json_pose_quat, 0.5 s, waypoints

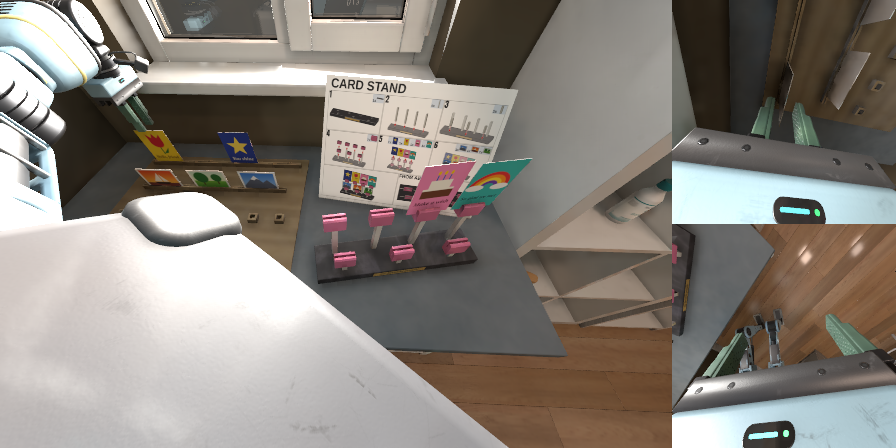R 375 -270 287, 1 1 -100, -1 -100 -1, 110. L 328 823 148, 1 -1 -100, -81 -59 0, 26. Base. Head 38 54. Camera 190 45 483, 46 36 -81, 61 -79 0
{"right": {"position": [0.375, -0.270, 0.287], "rotation": [0.004, -1.000, 0.005, -0.004], "gripper": 0.110}, "left": {"position": [0.328, 0.823, 0.148], "rotation": [0.004, 0.891, -0.454, 0.007], "gripper": 0.026}, "base": [0.000, 0.000, 0.000], "head": [0.662, 0.941]}

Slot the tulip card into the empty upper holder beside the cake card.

{"left": {"position": [0.328, 0.825, 0.108], "rotation": [0.003, 0.891, -0.454, 0.006]}}
